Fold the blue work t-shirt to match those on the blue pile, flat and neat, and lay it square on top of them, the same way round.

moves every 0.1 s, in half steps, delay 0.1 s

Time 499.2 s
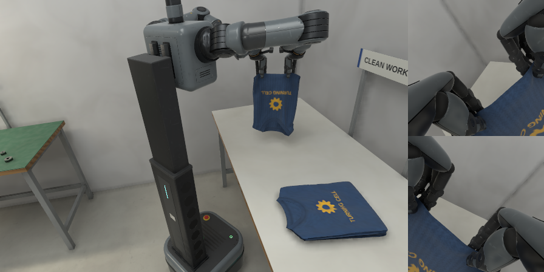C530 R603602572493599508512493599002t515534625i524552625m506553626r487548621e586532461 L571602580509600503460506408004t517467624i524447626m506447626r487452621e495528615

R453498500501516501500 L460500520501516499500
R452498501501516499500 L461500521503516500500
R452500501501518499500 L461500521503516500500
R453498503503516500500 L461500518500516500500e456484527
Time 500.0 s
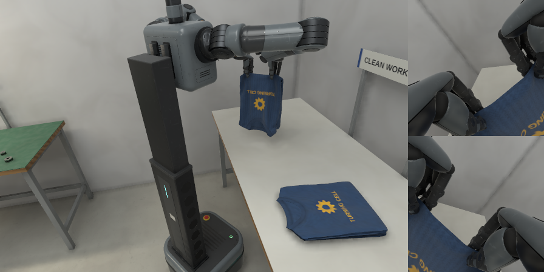C530 R583602573496599513536490593002t515534625i524551625m506553626r487548621e584536456 L554602589512599503439509421003t517467624i524447626m506447626r487452621e476523628

R455500501501514499500 L464500518500514500500
R456498503501514499500e505514515 L465500517500514500500e450490516
R458498504500514500500 L468500516501514499500e452490513
R459498503500514500500 L469500515501514499500
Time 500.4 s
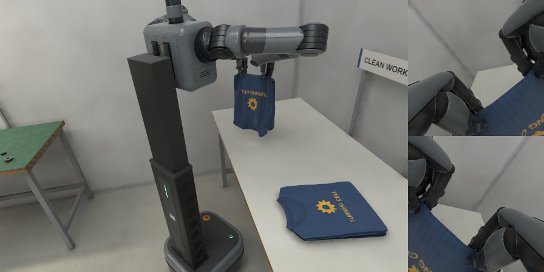C530 R573602574498599514547488588002t515534625i524551625m506553626r487548621e585541458 L547602593513599502431511429003t518467624i524447626m506447626r487452621e464522633

R460500501501512499500 L471500514501512499500
R463500501501512499500 L474498514500512500500
R466498501500512500500i499487495 L475500512500512500500e458490504
R466498504501510499500e496562519 L476500511501512499500e473462494
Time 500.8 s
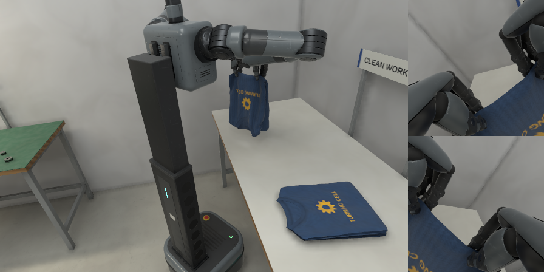C530 R565602574500599515555487583002t514534625i524551625m506553626r487548621e586545463 L540602596514599501424511436003t518467624i524447626m506447626r487452621e454521635

R468498505501508499500e478620509 L479500508501510499500e492430482
R473500502500508500500e465628508 L482500502499510499500e514404461
R480498498501508499500e465600511 L483500506500508500500e528392450
Re478554506 L489496509e520428461
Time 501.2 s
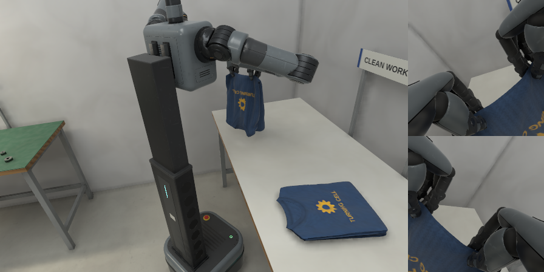C530 R559602575501599515560487579002t514534625i524551625m506553626r487548621e582566466 L536602597516599500419513442003t518467624i524447626m506447626r487452621e452508631

R496500499500502500500 L495498506t501477492e507474484
R499500501
hold
hold
